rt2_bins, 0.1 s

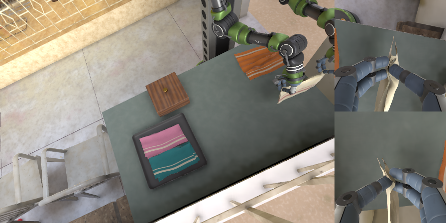R 603 -87 175, 0 0 -100, -100 7 0, 0, tips 0 -5 141, 12 7 144, -12 7 145. L 613 119 175, 0 0 -100, 100 7 0, 0, tips 0 7 141, 12 -10 144, -12 -10 145. Base. Camera 864 -617 1081, -43 -1 -90, 40 89 -20

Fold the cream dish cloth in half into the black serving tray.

0 128 128 128 128 128 128 255 128 128 128 128 128 128 128 128 128 128 128 128 128 128 128 255 128 128 128 128 128 128 128 128 128 128 128 128
